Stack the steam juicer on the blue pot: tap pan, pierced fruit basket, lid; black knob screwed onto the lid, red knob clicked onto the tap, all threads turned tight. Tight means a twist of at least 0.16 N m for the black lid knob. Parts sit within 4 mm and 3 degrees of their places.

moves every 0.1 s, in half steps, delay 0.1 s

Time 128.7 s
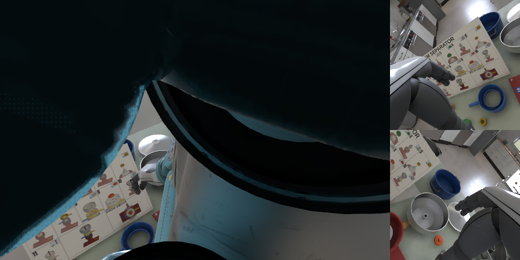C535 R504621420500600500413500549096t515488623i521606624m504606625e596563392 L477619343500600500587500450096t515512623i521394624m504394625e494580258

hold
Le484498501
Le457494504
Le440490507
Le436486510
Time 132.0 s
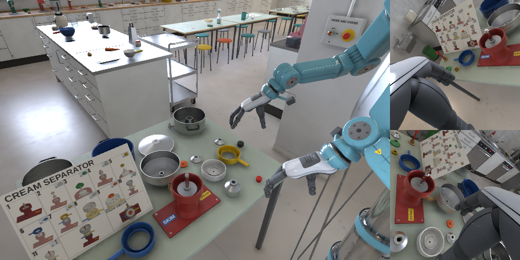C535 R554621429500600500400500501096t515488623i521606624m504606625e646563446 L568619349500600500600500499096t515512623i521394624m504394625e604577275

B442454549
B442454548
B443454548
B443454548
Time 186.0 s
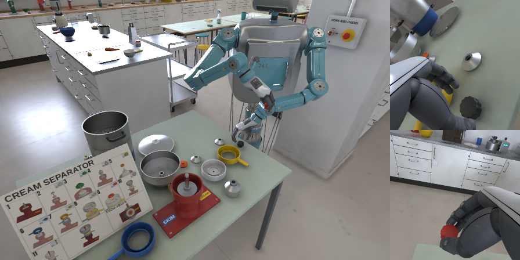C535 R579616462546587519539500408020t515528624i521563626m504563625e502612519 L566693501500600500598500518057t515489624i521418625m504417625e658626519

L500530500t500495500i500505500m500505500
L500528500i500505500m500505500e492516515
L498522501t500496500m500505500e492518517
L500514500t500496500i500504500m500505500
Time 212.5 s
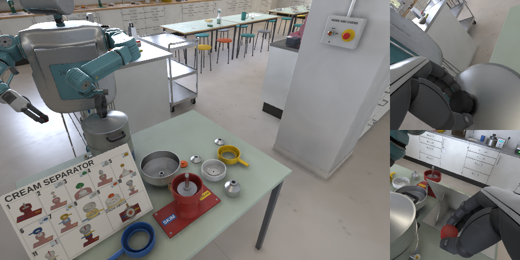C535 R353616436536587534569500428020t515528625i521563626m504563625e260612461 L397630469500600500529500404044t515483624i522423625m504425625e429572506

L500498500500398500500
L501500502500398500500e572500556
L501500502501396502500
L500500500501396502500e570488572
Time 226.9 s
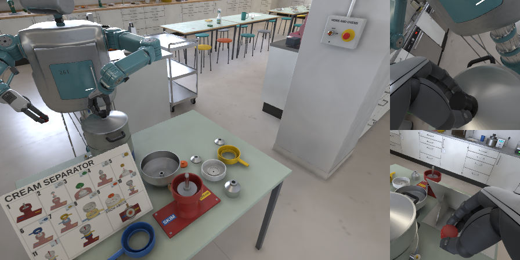C535 R353616436536587534569500428020t515528625i521563626m504563625e260612461 L397631469499600500593501464028t516477624i521433625m503434625e448577520

L502502499499606498500
L502502499499608498500t500470490
L502502499499608498500e437492460
L501502498499606496500e440468465
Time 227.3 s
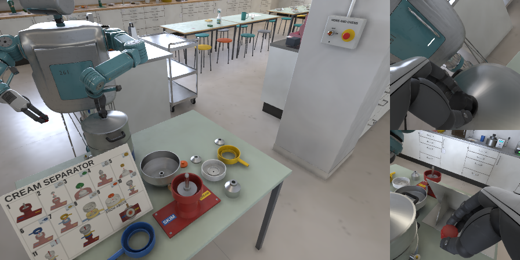C535 R353616436536587534569500428020t515528625i521563626m504563625e261612461 L397631469499600500542501409028t516477624i521433625m503434625e433575508

L501502498499598496500
L501500498499576496500e471476487
L501500498499548498500
L501502498498522499500
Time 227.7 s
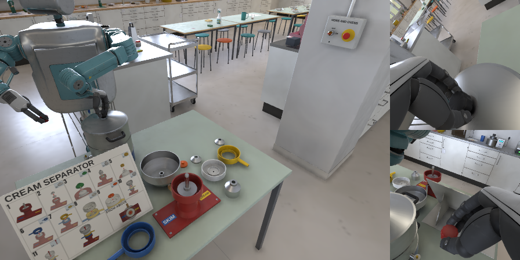C535 R353616436536587534569500428020t515528625i521563626m504563625e261612461 L397631469499600501476501403028t515477624i521433625m503434625e424571503

hold
L502500499
hold
hold
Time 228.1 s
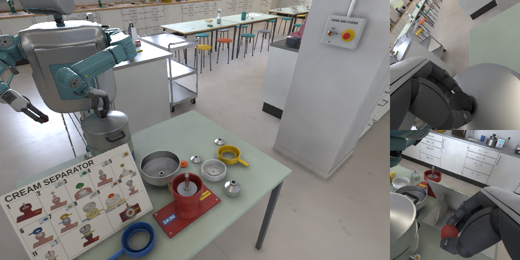C535 R353616436536587534569500428020t515528625i521563626m504563625e260612461 L397631469500600500467500406029t514477624i521433625m503434625e423570503

hold
hold
L502502499
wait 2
L501500498t501482495i500513496m501506498
L501500498500496500500t500497500i500502500m500501500
L499500498500490500500t500501500i500499500m500499500
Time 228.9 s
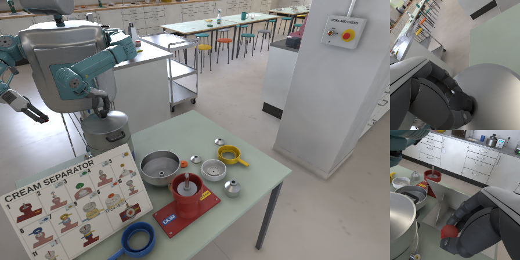C535 R353616436536587534569500428020t515528625i521563626m504563625e260612461 L397631469500600500467500405029t514478624i521433625m503434625e423570503

L498500499500480500500t500501500i500498500m500499500
L498500499500452500500t500501500i500498500m500498500
L498500501500424500500t501502500i500498500m500498500e521508509
L500500500500406500500t501506500i499493500m500492500
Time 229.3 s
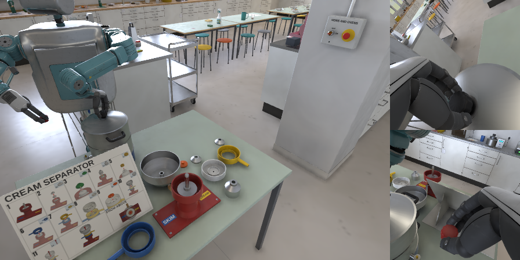C535 R353616436536587534569500428020t515528625i521563626m504563625e261612461 L397631469500600500492500400034t514480624i521430625m503431626e424571503

L502500499500400500500t501505500i500493500
L502500499500396500500t501502500i500495500m501494500e564506542
Rt503516495m501496499 L501500502500396500500
L501498502500396500500e573494560
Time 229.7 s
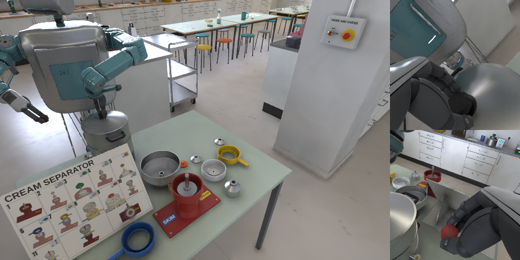C535 R353616436536587534569500428020t515528625i521563626m504563625e260612461 L397631469501600500561500421045t515484624i521424625m504424626e434573509

L500500500501396502500t500499500
L500500500501396502500e566484571
L501500502500396500500
L501498502498396501500
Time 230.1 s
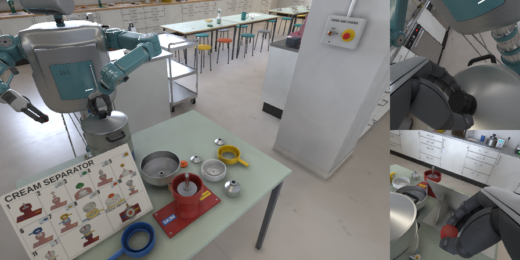C535 R353616436536587534569500428020t515528624i521563626m505563625e260612461 L397631469501600501600499494044t515483624i521424625m504424626e452570525

L500500500498398501500e537458564
L500500500498408501500
L498500501500416500500
L498500501501426502500e482416511
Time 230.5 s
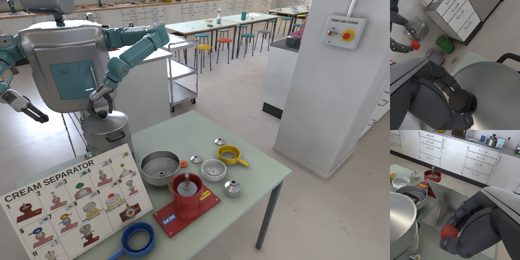C535 R353616436536587534569500428020t515528624i521563626m505563625e260612461 L397631469501600500585499552044t515483624i521424625m504424626e457563535

L498498499499438502500
L500498500500448500500e472438496
L499500502502452501500e494488500
L501500502501448502500e514526504
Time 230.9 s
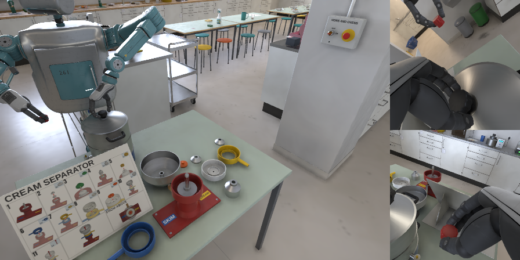C535 R353616436536587534569500428020t515528624i521563626m505563625e261612461 L397631469501600501556499583044t515483624i521424625m504424626e452547536

L502500499500434500500
L501500498499420498500
L499498496498408501500
L497498497498400501500e462508440
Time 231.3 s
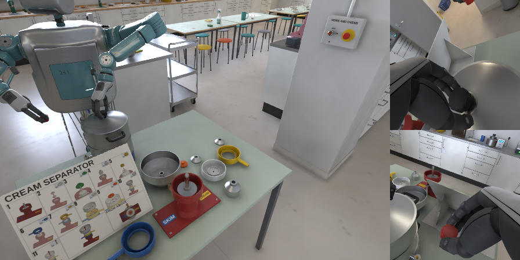C535 R353616436536587534569500428020t515528624i521563626m505563625e260612461 L397631469500600501509499600044t515483624i521424625m504424626e454552534

L499500498498396501500
L499500498499396498500e433494423
L501500498500396500500
L501500498502394499500
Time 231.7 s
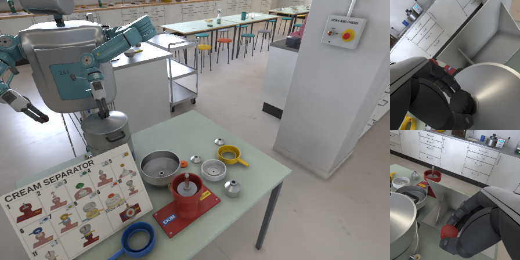C535 R353616436536587534569500428020t515528624i521563626m505563625e261612461 L397631469500600500439500579044t515483624i521424625m504424626e444553521

L502500499502408499500e440510448
L501500502501428498500
L501500502499456498500
L500502500500482500500
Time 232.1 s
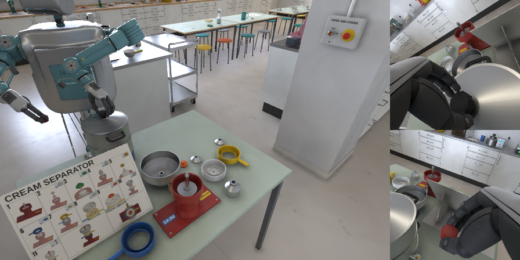C535 R353616436536587534569500428020t515528624i521563626m505563625e261612461 L397630469500600500404500528044t515483624i521424625m504424626e431556510

hold
L500500500
L498500501500500500500
hold
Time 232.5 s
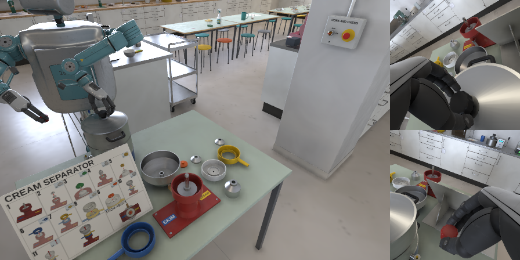C535 R353616436536587534569500428020t515528624i521563626m505563625e261612461 L397631469500600500404500527044t515483624i521424625m504424626e431556509

L500500500t500497500i500504500m500504500
L502500499500502500500t500495500i500505500m500506500
Li500505500
L500500500500504500500t500496500i500505500m500506500
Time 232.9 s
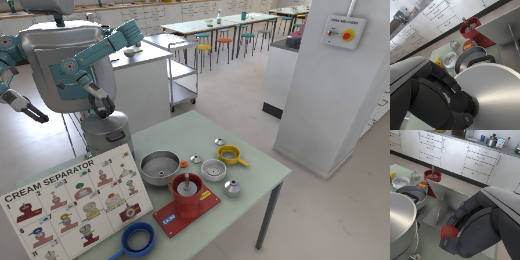C535 R353616436536587534569500428020t515528624i521563626m505563625e261612461 L397631469500600500404500527038t515480624i521427625m504428626e431556509

L500500500500506500500t500501500i500505500m500506500
L500500500500510500500i500505500m500506500
L500500500500518500500i500501500m500506500
L500502500500538500500t500492499i500504499m500502499
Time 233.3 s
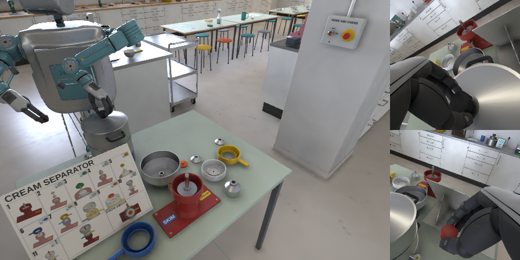C535 R353616436536587534569500428020t515528624i521563626m505563625e261612461 L397631469500600500406500535033t515481624i521432626m504434626e432555510

L500502500500560500500t501480496i500512496m500505497
L498502501500582500500t502471492i499518494m500507496e547486543
L498502499500596500500t501478494i499514495m501506497
L498502501500602500500t501478495i499515496m501507498e567494568
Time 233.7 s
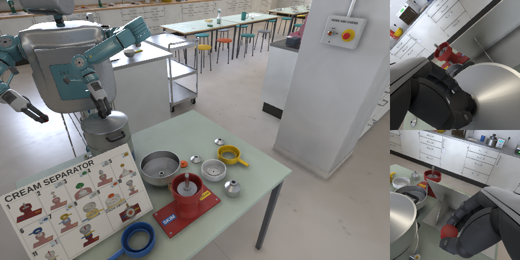C535 R353616436536587534569500428020t515528624i521563626m505563625e261612461 L397631468500600500432500573029t515478624i521432625m504435625e438554516

L498502501501604502500t502476493i500517495m501508497
L498502501501604502500t502473492i500520494m500510497e556504572
L499502502500600500500t503470490i499522493m500511496
L499502502500588500500
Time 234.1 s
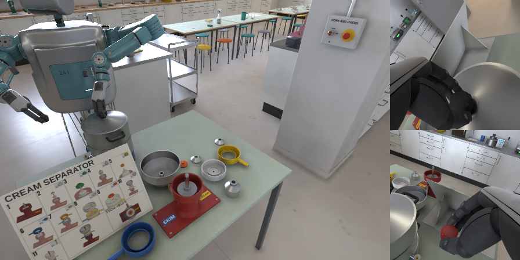C535 R353616436536587534569500428020t515528624i521563626m505563625e261612461 L397631468500600500500500600029t515477624i522432625m504435625e451554530

L499502502502576499500m501510496e502470522
L499502502502568501500e485456504
L500502500500558500500
L500502500498552501500e509520502
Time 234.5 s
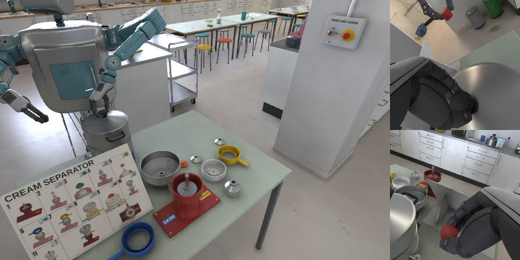C535 R353616436536587534569500428020t515528624i521563626m505563625e260612461 L397631469500600501551499586028t516477624i520432625m504435625e453548536

L500502500500550500500t501473492i500520494m501509497
L500502500500550500500t502470490i500521492m501510496
L500502500500562500500
L501504502500578500500
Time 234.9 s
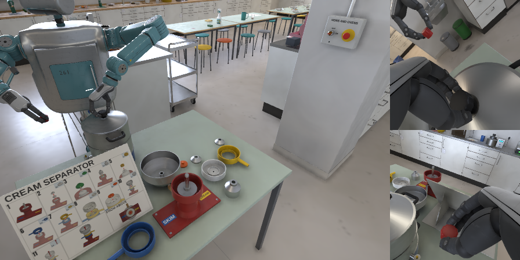C535 R353616436536587534569500428020t515528624i521563626m505563625e260612461 L397631469500600500578500562028t516477624i522433625m504435625e456555536

L502504501500590500500t501470490i498521493
L502504501499598498500e472544444
L501504502499596498500
L501506502502584499500
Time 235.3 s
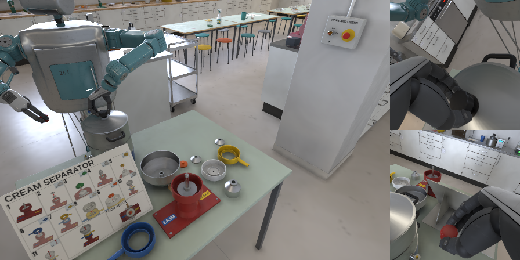C535 R353616436536587534569500428020t515528624i521563626m505563625e261612461 L397631469500600499600500502028t516477624i521432625m504435625e454569529

L502506501502570499500e458512447
L502506501499556498500
L502506501499546498500
L502508501501542498500
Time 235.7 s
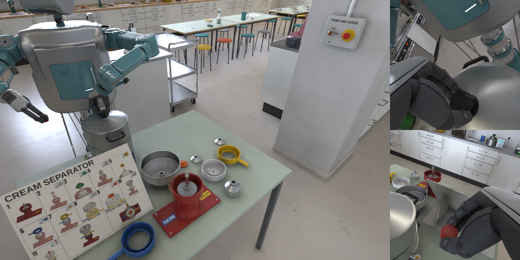C535 R353616436536587534569500428020t515528624i521563626m505563625e261612461 L396631469499600499590501457028t516477624i520432625m504435625e446571519

L502508501501542498500
L504508499501542498500
L504508499499542498500
L504508499499542498500e471500477
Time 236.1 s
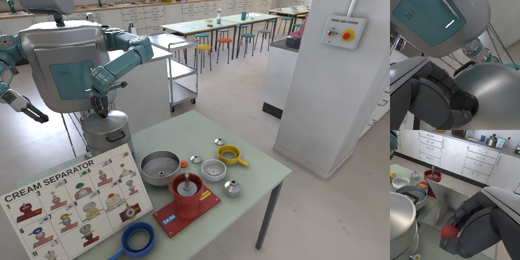C535 R353616436536587534569500428020t515528624i521563626m505563625e261612461 L396631469499600500574501432028t516477624i520432625m504435625e441573514

L504508499501542498500e469498478
L504508499501542496500e469498478
L504508501499538496500e477500484
L506508500499528498500e482500486
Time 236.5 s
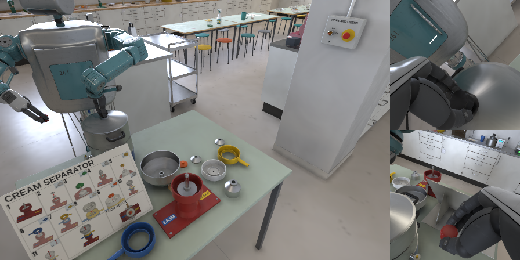C535 R353616436536587534569500428020t515528624i521563626m505563625e261612461 L396631469499600500551501414028t518477624i520432625m504436625e435573509

L502500499500496500500t497471490i500523492m501509497
hold
hold
hold
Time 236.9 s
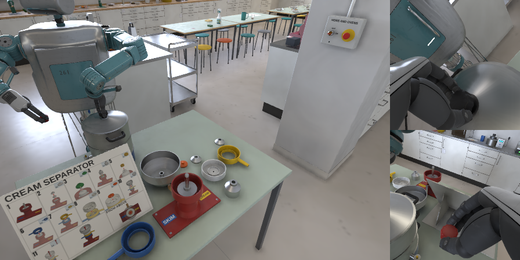C535 R353616436536587534569500428020t515528624i521563626m505563625e260612461 L397631469498600500550501414028t517477624i520432625m504435625e434572509

hold
R509524504
R521550507500502500500
R529574508500504500500
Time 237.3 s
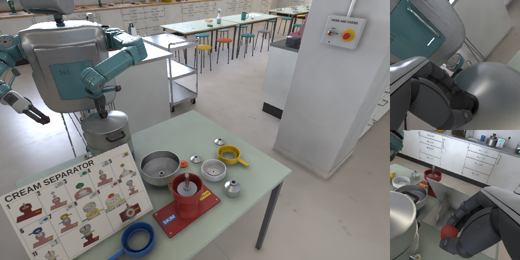C535 R354620436536587534569500428020t515528624i521563626m505563625e261613461 L396631469499600500550500414028t517477624i520432625m504435625e434572509

R536586511500504500500
R539594512500504500500 Lt497471490
R539594512500504500500
R537594512499504498500
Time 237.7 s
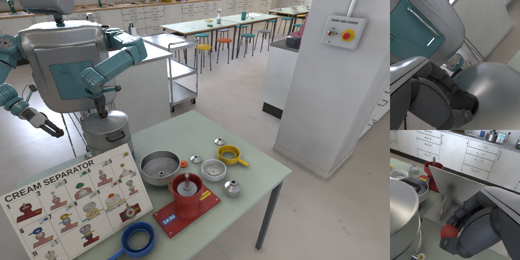C535 R361638438537587534567500426020t515528624i521563626m505563625e264621466 L396631469499600500550500414028t516477624i520432625m504435625e434572509

R537594512499504498500
R537594512500504500500
R537592512500504500500
R532580510
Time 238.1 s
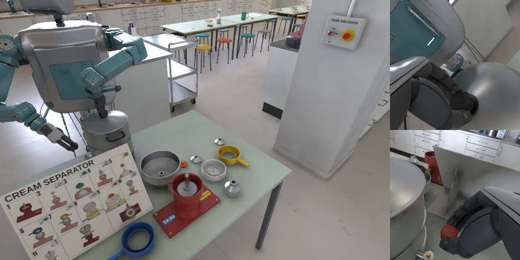C535 R369657441538586533565500424020t515528624i521563626m505563625e269629472 L397631469499600500550500414028t515477624i520432625m504435625e434572509

R525562507500504500500
R514534504
hold
hold
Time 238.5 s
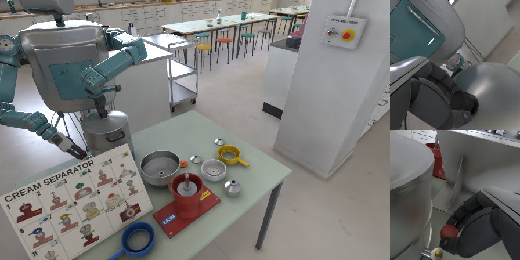C535 R374668442539586532563500423020t515528624i521563626m505563625e274634476 L397631469499600500550500414028t515477624i520432625m504435625e434572509

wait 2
R498502507t502519495i499484494m500495498
R496502516t502525492i499480492m500493497
R492504523t503526491
R493506525t503527491i499480492m500493497
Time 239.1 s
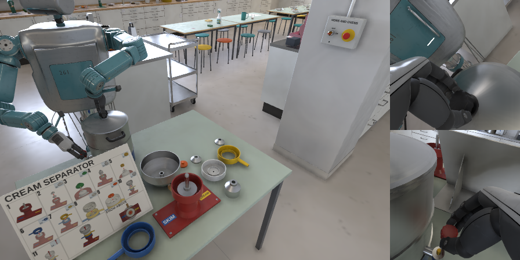C535 R374668444539586532563500423020t515528625i521562626m505563625e273634477 L397631469499600500550501414028t515477624i520432625m504435625e434572509

R495512518
R499516511
R499518502
R500518500
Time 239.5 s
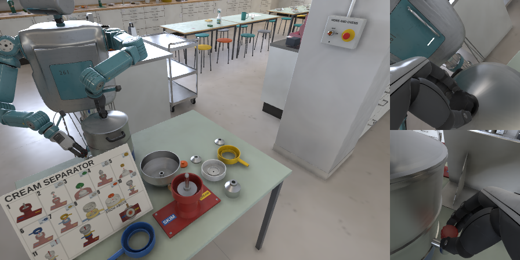C535 R372671447539586532563500423019t515528625i521562626m504563625e271636479 L397631469499600500550500414028t515477624i520432625m504435625e434572509

R500516500
R500512500498500499500
R500508500
R500502500500500500500
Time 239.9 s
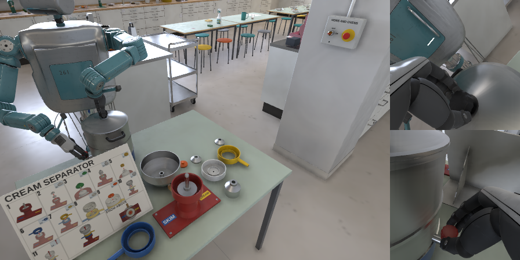C535 R372674448539586532563500423019t515528625i520562626m504563625e271637480 L397631469499600500550500414028t515477624i520432625m504435625e434572509

hold
hold
R500502500t504532488i499477490m500491497
R500508500t506543478i499469484m500487494
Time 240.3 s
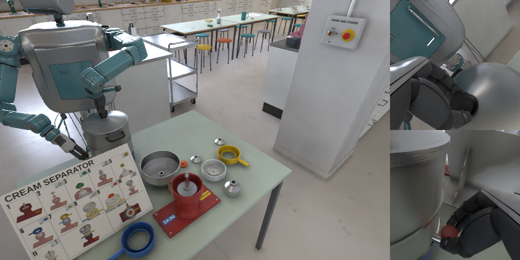C535 R372674448539586532563500423019t515528625i520562626m504562625e271637480 L397631469499600500550501414028t515477624i520432625m504435625e434572509

R498514499t506545477i500468483
R496518499
R496522501t504545476m501489495
R496528501
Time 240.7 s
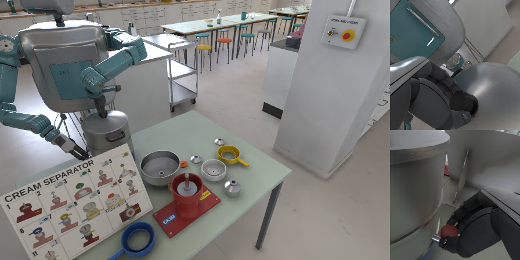C535 R372674447540586531563499423018t517528625i521562625m503561624e271637481 L396631469499600500550500414028t514477624i520433625m504435625e434572509

R496530501t504546475i498470485m501487494 Li500521492
R496532501
hold
R496530501
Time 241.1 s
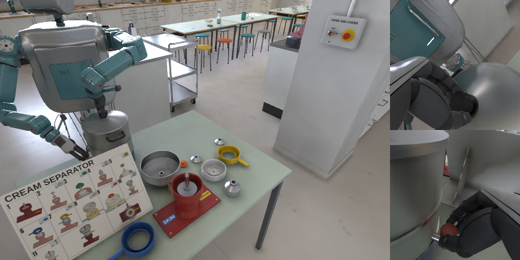C535 R372675447541586531563498423017t519529624i523562625m504560623e271637481 L396631470499600500550500414028t513477624i521433625m504435625e434572509

hold
hold
R499520502t501540481i496473488m501491496
R499510502t500535485i497476490m501493497 Lt502470490i499520493
R501502502t500531488i496478492m501494498
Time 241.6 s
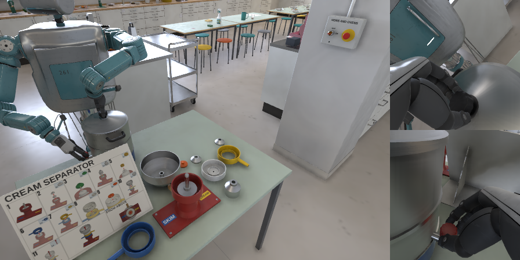C535 R372675447541586531563498423017t519529624i524563625m504559623e271637481 L396631470499600500550500414028t513478624i521433625m504435625e434572509

R502494501t499529489i494481493m501494498
Rt499527491i491483494
Rt501525491
R499498498t502524491i498482493m501493497
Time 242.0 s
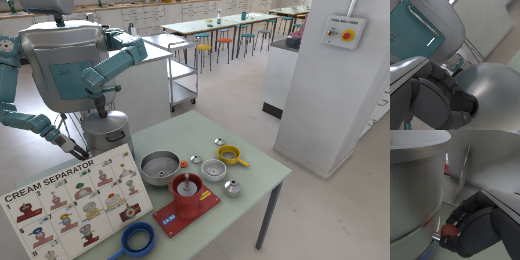C535 R372674448539587532563500423018t517530624i523563626m504562624e271637481 L397631469499600500550500414028t513477624i522433625m504435625e434572509

Rt502523491
Rt502523492i497483493 Lt503470490
Ri497483494
Rt502522493i497484494m501494498
hold
Rt502517495i498488496m500495499 Lt503477493i499515495m500507497
Rt501506499i499496499m500498500 Lt501492499i500505499m500503499
R500500500t500499500i500501500m500501500 L500500500t500501500i500499500m500499500
Ri500501500 Lt500501500i500499500m500499500
Rt500499500i500502500m500502500 Lt500501500i500498500m500498500
Rt500498500i500502500m500503500 L500500500t500502500i500498500m500498500
